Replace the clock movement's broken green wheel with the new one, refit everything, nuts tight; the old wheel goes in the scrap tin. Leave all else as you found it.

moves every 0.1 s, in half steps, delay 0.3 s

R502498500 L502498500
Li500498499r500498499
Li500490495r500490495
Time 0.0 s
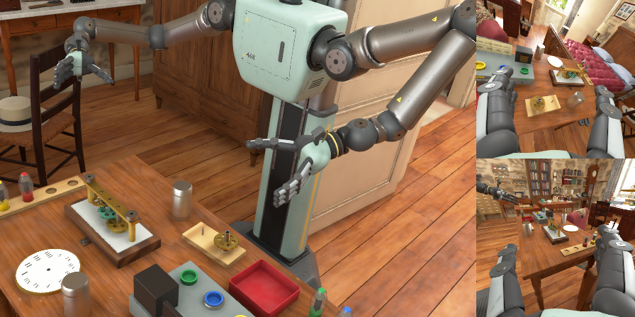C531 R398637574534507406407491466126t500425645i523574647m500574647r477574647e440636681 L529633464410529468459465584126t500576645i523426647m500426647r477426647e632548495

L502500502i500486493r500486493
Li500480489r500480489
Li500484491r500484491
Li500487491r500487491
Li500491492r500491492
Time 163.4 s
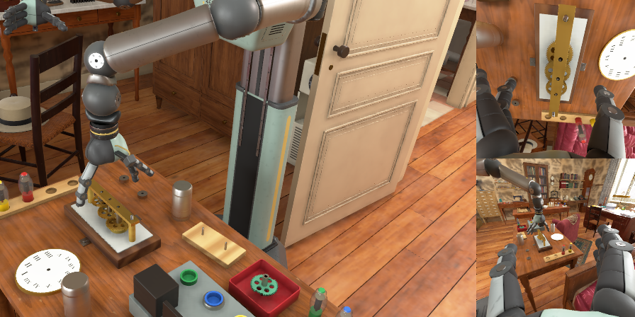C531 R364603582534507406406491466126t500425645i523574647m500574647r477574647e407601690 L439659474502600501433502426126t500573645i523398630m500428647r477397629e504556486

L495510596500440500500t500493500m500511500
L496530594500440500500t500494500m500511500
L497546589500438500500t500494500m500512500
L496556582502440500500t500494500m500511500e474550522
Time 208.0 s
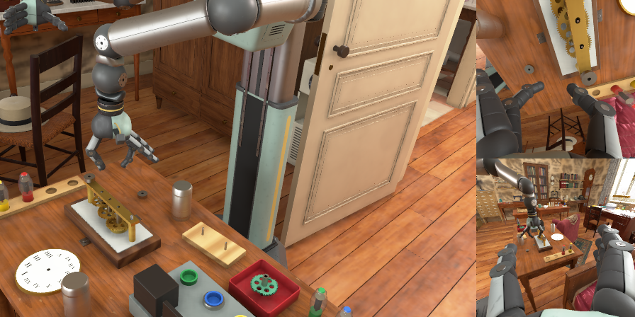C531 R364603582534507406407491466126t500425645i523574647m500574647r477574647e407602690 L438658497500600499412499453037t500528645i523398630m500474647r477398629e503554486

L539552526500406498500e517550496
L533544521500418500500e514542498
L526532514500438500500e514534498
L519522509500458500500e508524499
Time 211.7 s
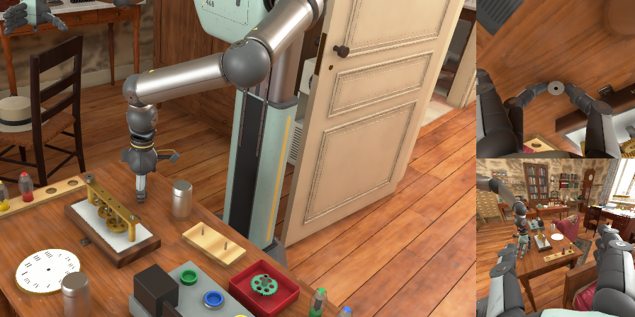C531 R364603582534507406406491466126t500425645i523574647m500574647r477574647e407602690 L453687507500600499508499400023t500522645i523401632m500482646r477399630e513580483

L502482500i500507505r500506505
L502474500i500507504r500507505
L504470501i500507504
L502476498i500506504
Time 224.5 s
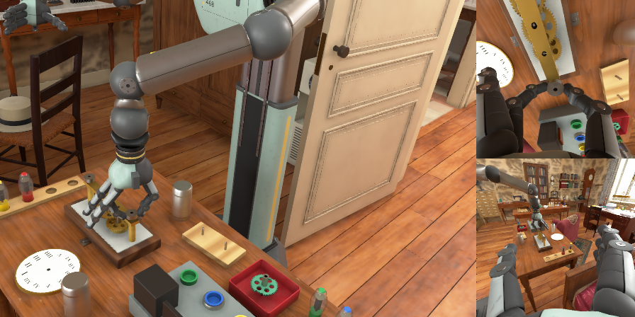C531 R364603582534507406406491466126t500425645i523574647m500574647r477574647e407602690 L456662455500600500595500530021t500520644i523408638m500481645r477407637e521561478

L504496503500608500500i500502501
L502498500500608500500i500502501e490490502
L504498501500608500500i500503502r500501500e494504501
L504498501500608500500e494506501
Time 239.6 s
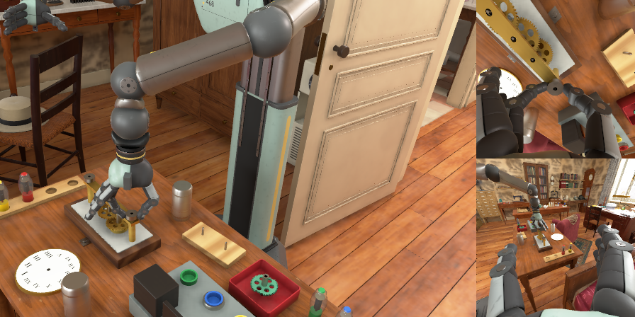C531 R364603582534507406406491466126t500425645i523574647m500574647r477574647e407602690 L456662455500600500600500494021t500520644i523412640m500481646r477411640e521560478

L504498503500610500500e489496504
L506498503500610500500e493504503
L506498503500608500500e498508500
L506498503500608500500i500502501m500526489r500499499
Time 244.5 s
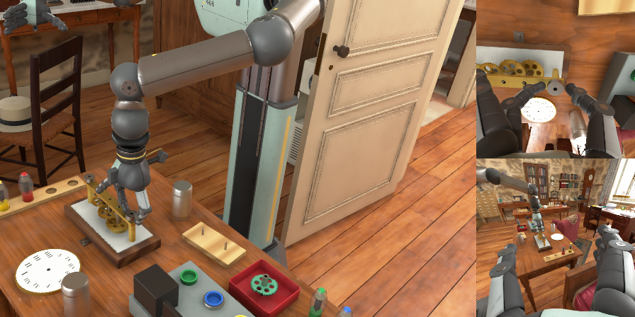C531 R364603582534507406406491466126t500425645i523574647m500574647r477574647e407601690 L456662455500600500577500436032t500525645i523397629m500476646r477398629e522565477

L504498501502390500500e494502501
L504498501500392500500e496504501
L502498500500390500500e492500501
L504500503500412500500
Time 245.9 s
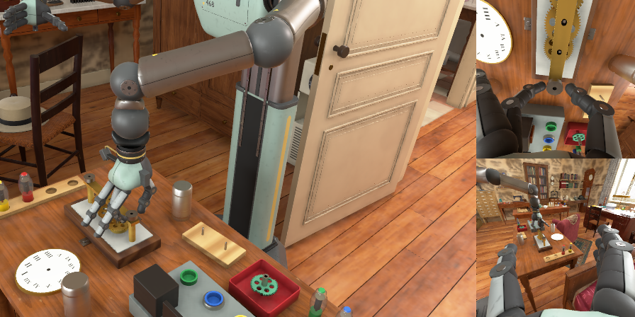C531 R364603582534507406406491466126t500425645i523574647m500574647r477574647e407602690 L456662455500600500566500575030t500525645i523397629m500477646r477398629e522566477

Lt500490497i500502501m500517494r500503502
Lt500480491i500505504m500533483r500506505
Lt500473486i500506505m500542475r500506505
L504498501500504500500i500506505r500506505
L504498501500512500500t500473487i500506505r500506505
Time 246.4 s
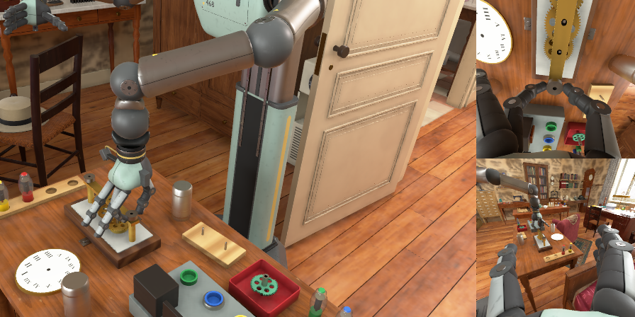C531 R364603582534507406406491466126t500425645i523574647m500574647r477574647e407602690 L456662455500600500566500575022t500520645i523399630m500480647r477399630e522566477

L502498500500536500500t500474487i500506505r500507505e487488504
L502498500500570500500i500507505r500507504
L502498500500594502500i500507504m500541476r500507504
L502498502500602502500i500504503r500507504
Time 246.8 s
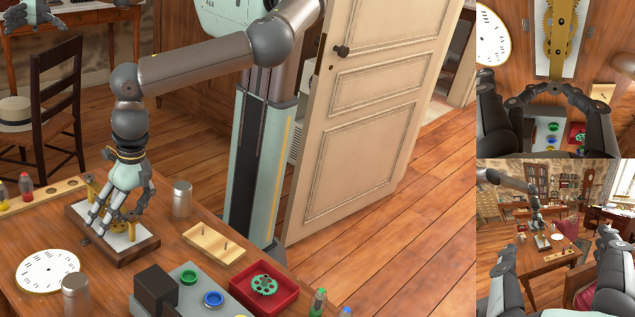C531 R364603582534507406406491466126t500425645i523574647m500574647r477574647e407602690 L456662455500600500572500570020t500519644i523405636m500481646r477406636e522565477

L502498502500602500500i500505503r500507504e485480506
L502498502500604500500i500505503r500507504
L502498502500604500500i500502501r500506503
L504496503500604500500i500501501m500541477e485476506
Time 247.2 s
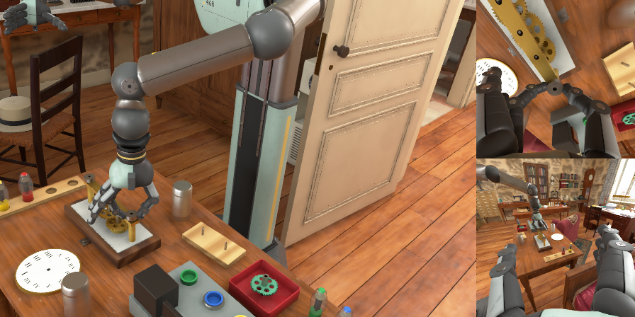C531 R364603582534507406406491466126t500425645i523574647m500574647r477574647e407602690 L456662455500600500600500509020t500519644i523412640m500481646r477414641e522562477

L504498503500604500500i500501501r500503501
L504498503500602500500i500501500e489496504
L503496505500602500500i500497498e493506503
L504498503500602500500i500497498
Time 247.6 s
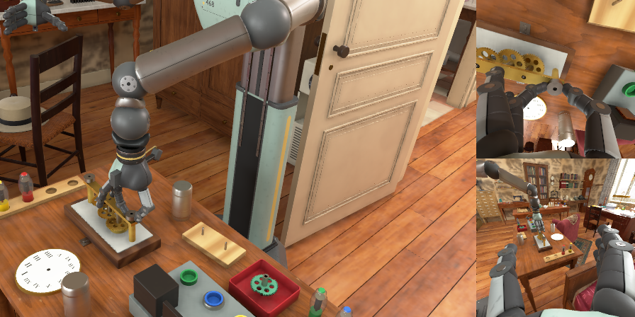C531 R364603582534507406406491466126t500425645i523574647m500574647r477574647e407602690 L456662455500600500571500430020t500519644i523415642m500481646r477421645e519555478

L504498503500602500500i500501500e491500503
L503496505500602500500i500502501e493508503
L504498503500604502500
L504498503500602502500i500503501m500540477e498504500
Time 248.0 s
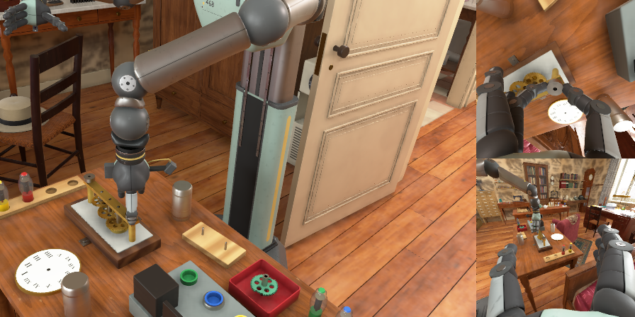C531 R364603582534507406406491466126t500425645i523574647m500574647r477574647e407602690 L456662455500600500512500401020t500519644i523413641m500481646r477422645e518555479

L504496503500604500500e496508499
L504498503500600500500
L504496503500578500500i500504502e496504499
L506496501500540500500
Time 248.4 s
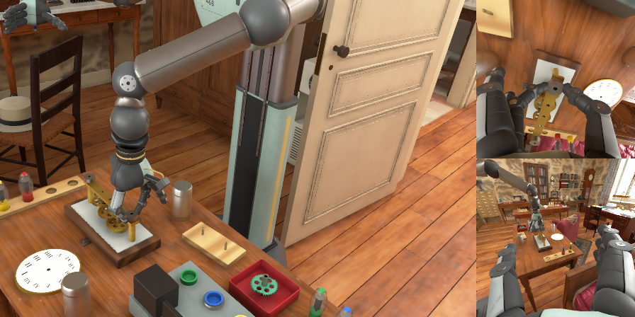C531 R364603582534507406406491466126t500425645i523574647m500574647r477574647e407601690 L456662455500600500440500420020t500519644i523417643m500482646r477422645e519555478

L506498501
hold
hold
L504498501500506500500
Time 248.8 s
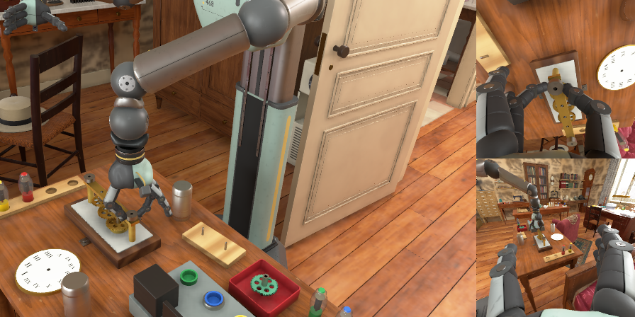C531 R364603582534507406406491466126t500425645i523574647m500574647r477574647e407602690 L456662455500600500411500455020t500519644i523421645m500481646r477422645e519556479

L504496501500516500500
L504496501500528502500
L504496501500534502500e500506500
L504496501500524500500
hold
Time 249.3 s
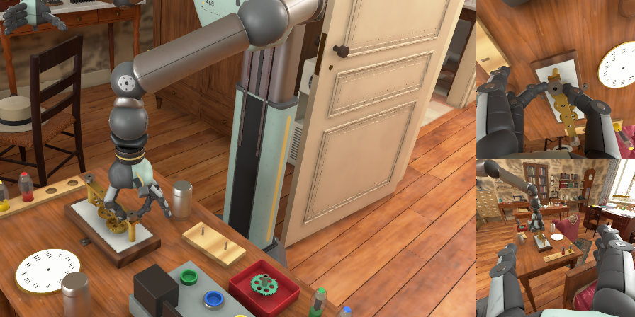C531 R364603582534507406406491466126t500425645i523574647m500574647r477574647e407602690 L456662455500600500407500463020t500519644i523422645m500481646r477422645e518555479

hold
hold
hold
hold
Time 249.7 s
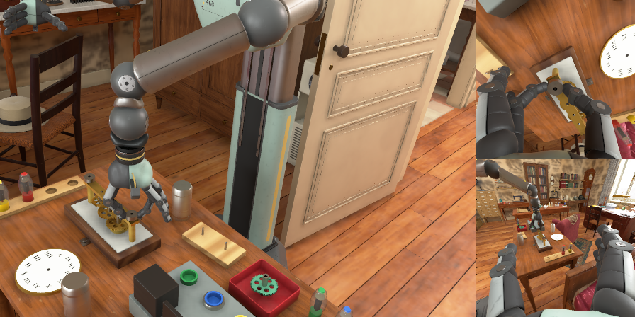C531 R364603582534507406406491466126t500425645i523574647m500574647r477574647e407602690 L456662455501600500403501476020t500519644i523422645m500481646r477422645e518556479

L504494501
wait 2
L504494501500510502500
L504494501500520502500
L504494501500530500500
L504494501500534500500e494500501
L504494501500524502500
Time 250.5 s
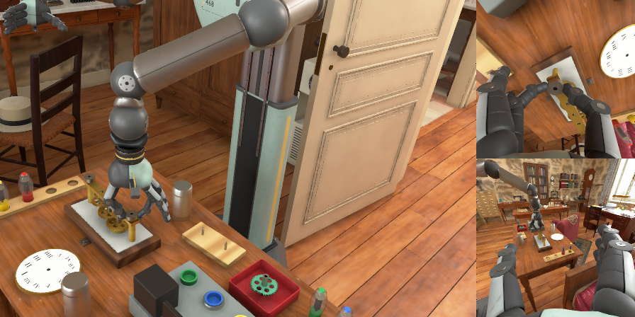C531 R364603582534507406406491466126t500425645i523574647m500574647r477574647e407602690 L456662455500600500402500478020t500519644i523422645m500481646r477422645e519555479

hold
L504496501500504500500
hold
hold
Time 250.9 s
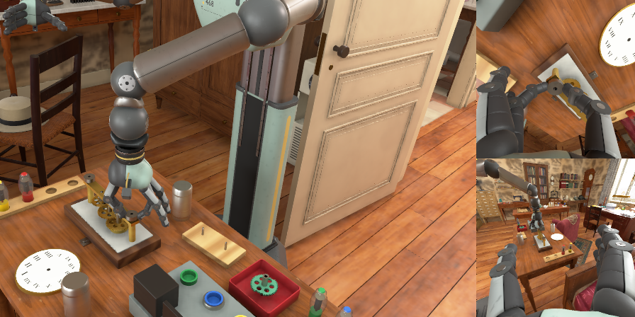C531 R364603582534507406406491466126t500425645i523574647m500574647r477574647e407601690 L456662455500600500400500497020t500519644i523422645m500481646r477422645e519555478

Lt500479491m500532484
Lt500493497m500512496
Lt500501500m500500501
Lm500499500
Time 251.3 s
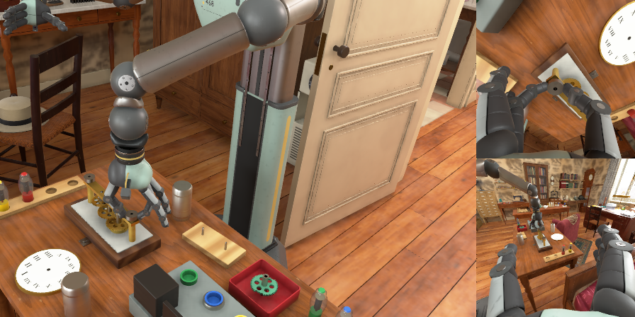C531 R364603582534507406406491466126t500425645i523574647m500574647r477574647e407601690 L456662455500600501400501498021t500520644i523422645m500481646r477422645e518555479

L504496501
Lt500500499m500500499
Lt500502499m500498499
Lt500503499m500496499
Lt500503500
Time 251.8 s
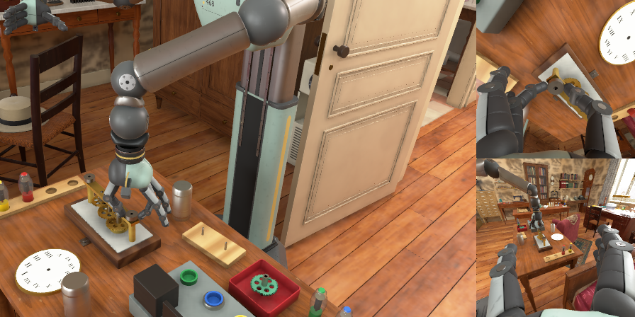C531 R364603582534507406406491466126t500425645i523574647m500574647r477574647e407601690 L456661455500600500400500499026t500523644i523422645m500479647r477422645e518555479

Lt500502500m500498500
Li500490495r500490495
Lt500501501i500486492r500483491
Lt500501501i500483489m500500501r500484490
Li500485489r500487491
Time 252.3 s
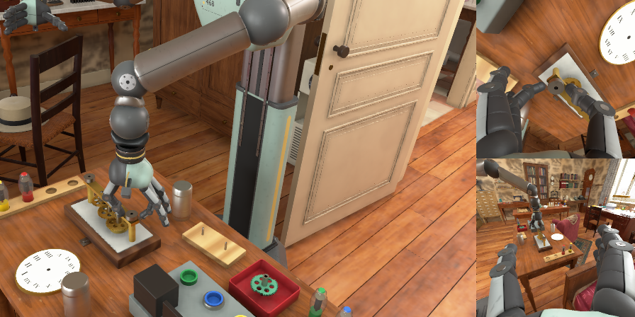C531 R364603582534507406406491466126t500425645i523574647m500574647r477574647e407601690 L456661455500600500400500499032t500525644i523422645m500476646r477422645e518555479

Li500488491r500491493
Lr500492494
Li500496497r500495496
L502500500
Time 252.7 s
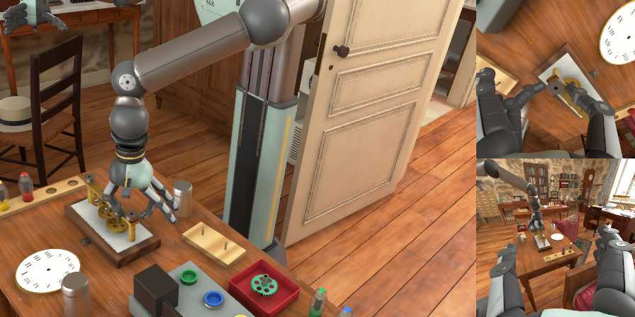C531 R364603582534507406406491466126t500425645i523574647m500574647r477574647e407601690 L456661455500600500400500499033t500526645i523404634m500475647r477404635e518555479

Li500499499r500499499
hold
L504500501
hold
Lr500498498
L502498500500480500500t500499500
L502498500500446500500
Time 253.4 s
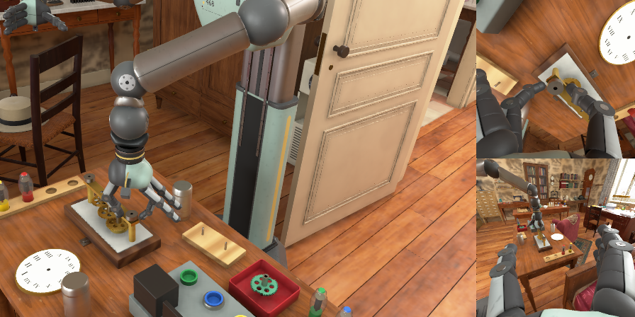C531 R364603582534507406406491466126t500425645i523574647m500574647r477574647e407601690 L456662455500600500400500499033t500526645i523397629m500475647r477399630e518555479

L504500501500424500500
L504500501500416500500
L502498500500430500500
L504498501500456500500
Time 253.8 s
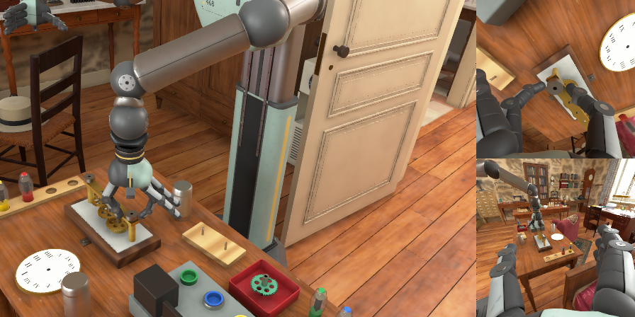C531 R364603582534507406406491466126t500425645i523574647m500574647r477574647e407601690 L456662455500600500402500480033t500526645i523397629m500475647r477399631e519556478

L504498501500482500500
hold
hold
Lt500498500m500502500r500498498
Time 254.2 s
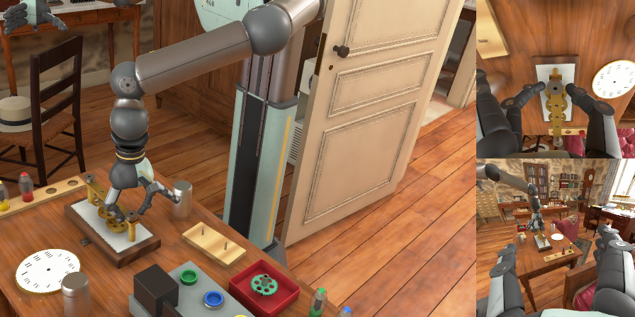C531 R364603582534507406406491466126t500425645i523574647m500574647r477574647e407601690 L456662455500600500423500436032t500525645i523397629m500475647r477399631e520560478

Lt500495500m500505500
Lm500505500
Lt500495500m500505500r500498498
Lt500498500m500502500
Lt500490497i500503502m500517494r500500499
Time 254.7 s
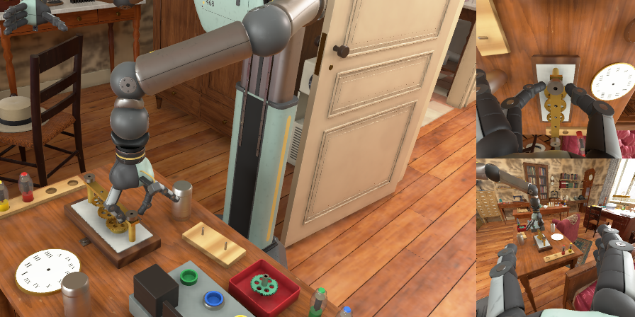C531 R364603582534507406406491466126t500425645i523574647m500574647r477574647e407601690 L456662455500600500424500434029t500524645i523397629m500477647r477399631e520560478

Lt500480491i500506505m500532484r500502502
Lt500472486i500506505m500541475r500505504
L502498500500502500500i500506505r500506504
L502498500500508500500t500472486i500506505m500540476r500506505
L502498500500516500500i500507505r500507505
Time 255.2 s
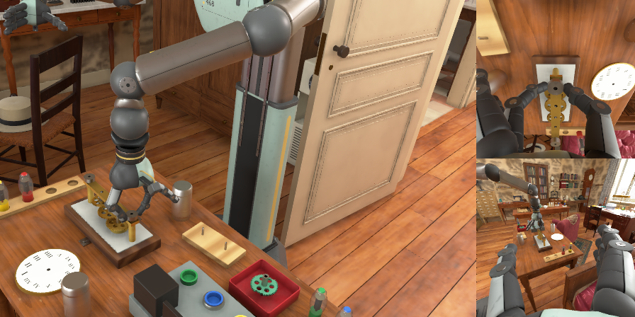C531 R364603582534507406406491466126t500425645i523574647m500574647r477574647e407601690 L456662455500600500424500435021t500520645i523400631m500481646r477402633e520560478

L502498500500528502500i500507504r500507504
L504498501500534502500i500507504m500541476
L504498501500524500500i500507504r500504502
Li500507504r500506503
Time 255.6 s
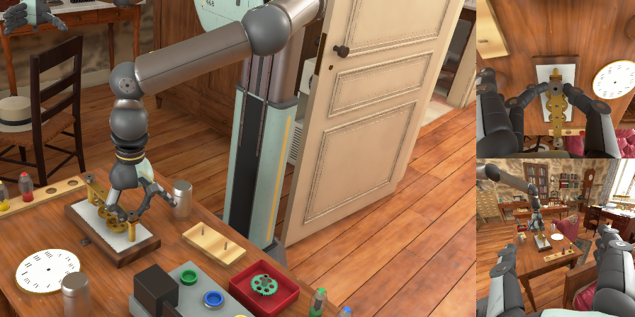C531 R364603582534507406406491466126t500425645i523574647m500574647r477574647e407601690 L456662455500600501421501439020t500519644i523407637m500482646r477408638e520560478

Li500507504r500507503
Li500507503r500506503
Lt500479491i500504502m500532484r500502501
Lt500493497i500499499m500512496r500498499
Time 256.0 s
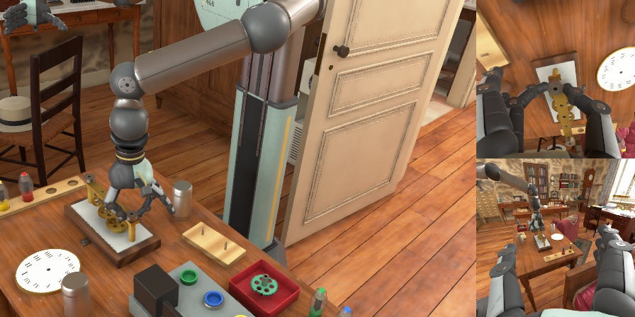C531 R364603582534507406406491466126t500425645i523574647m500574647r477574647e407601690 L456662455500600501412501453020t500520644i523415642m500481646r477415642e520559478

Lt500501500i500496498m500500501r500496498
Lm500499500
Li500497499r500498499
Lt500500499m500500499
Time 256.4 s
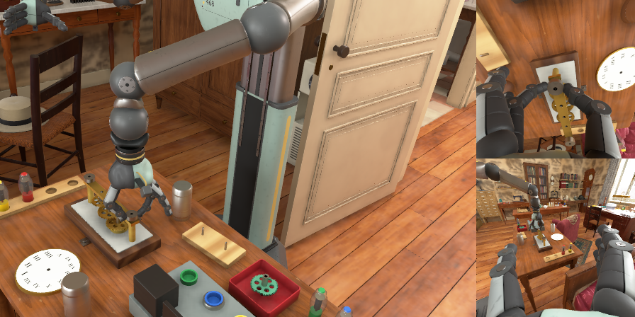C531 R364603582534507406406491466126t500425645i523574647m500574647r477574647e407601690 L456662455500600501412501453023t500521644i523419643m500480647r477419643e520559478

Lt500502500m500498500
Lt500506500i500494496m500495500r500493496
Lt500507501i500488492m500495500r500488493
Lt500505501i500487491r500485490
L502498500t500502500i500489492r500488491
Li500492494r500492493
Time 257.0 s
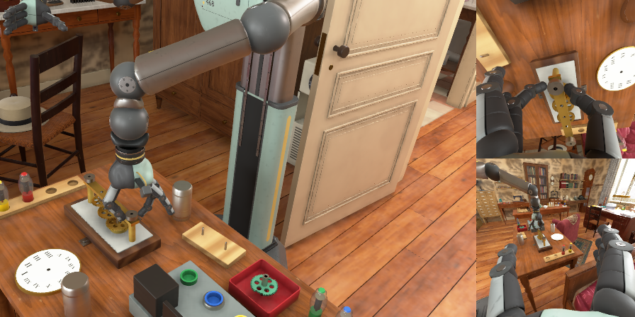C531 R364603582534507406406491466126t500425645i523574647m500574647r477574647e407601690 L456662455500600500412501453028t500524644i523415642m500477647r477416642e520559478

L502494500r500495496
L504474501i500496497
L507452505498500502500t500502500m500498500r500498499
L516442515488500510500t500503500m500497500
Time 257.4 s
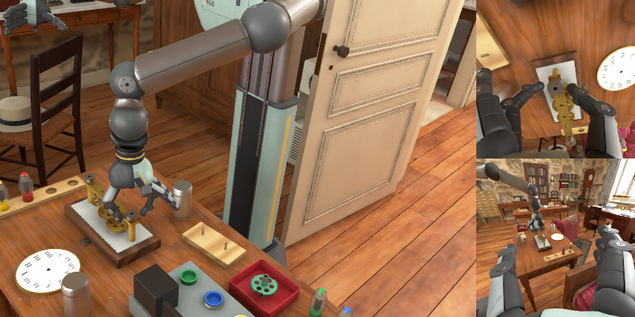C531 R364603582534507406406491466126t500425645i523574647m500574647r477574647e407601690 L456662455500600500412501453036t500528645i523402632m500474647r477401632e520559478

L525440524479500521500t500502500m500498500
L530440531474500526500t500505500m500496500
L529442533472500526500t500502500m500499500
L529444533472500524500t500505500m500496500r500499499e581476496
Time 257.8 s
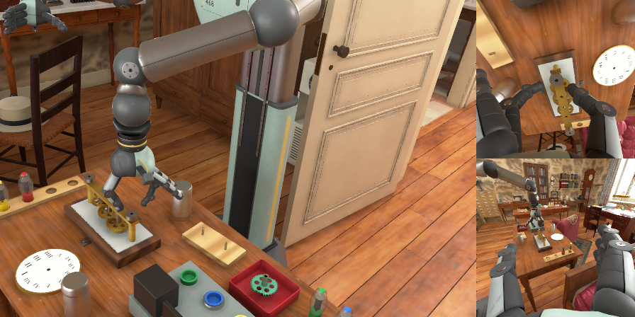C531 R364603582534507406406491466126t500425645i523574647m500574647r477574647e407601690 L458652457496600494412493453040t500529645i523398629m500472647r477398629e532552475

L525446532474500524500t500502500m500499500e571480501
L526450530476500523500t500505500m500495500
L524456526479500521500t500507500m500493500
L519468519483500516500m500494500
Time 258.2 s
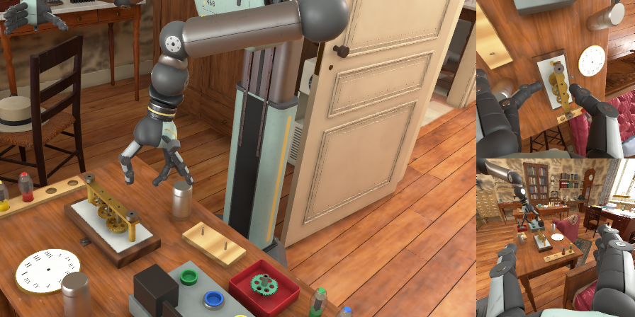C531 R365603582534507406407491466126t500425645i523574647m500574647r477574647e407602690 L463641462479595476415470457044t500532645i523398629m500470647r477398630e547548473

L514476514488500510500
L509484509493500507500
L505490507495500505500
L506494503
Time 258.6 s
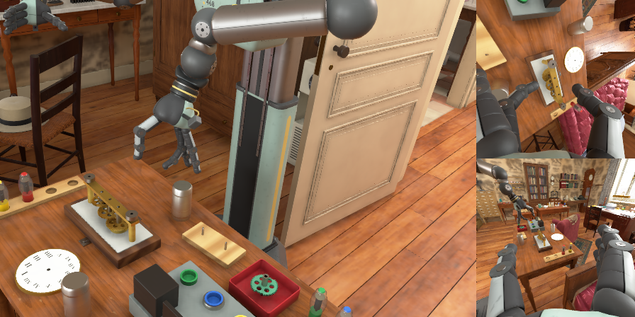C531 R364603582534507406407491466126t500425645i523574647m500574647r477574647e407602689 L467632467465585461421451464056t500538645i523398629m500464647r477399630e559546474

hold
hold
hold
hold
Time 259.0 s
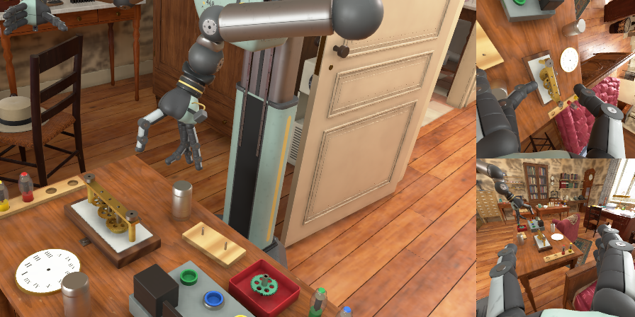C531 R364603582534507406406491466126t500425645i523574647m500574647r477574647e407602689 L468630468462582457423446466059t500540645i523398629m500463647r477399630e562547474

hold
hold
hold
hold
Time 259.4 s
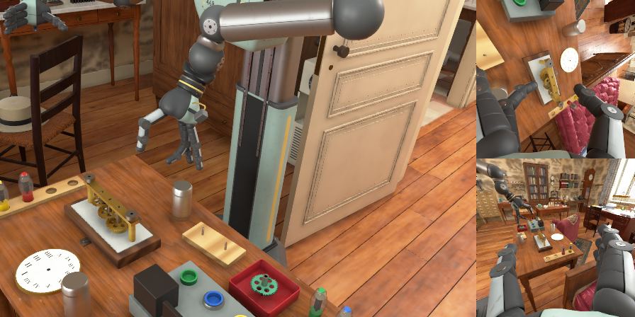C531 R364603582534507406406491466126t500425645i523574647m500574647r477574647e407602689 L468629468462582458423446466059t500540645i523398629m500463647r477399630e562546474

hold
hold
hold
hold
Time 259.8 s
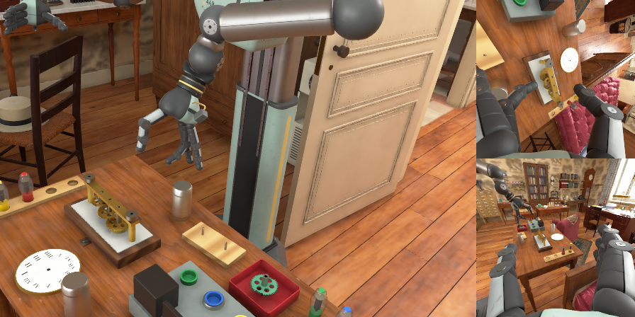C531 R364603582534507406406491466126t500425645i523574647m500574647r477574647e407602689 L468629468462582458423446466059t500540645i523398629m500463647r477399630e562546474

done
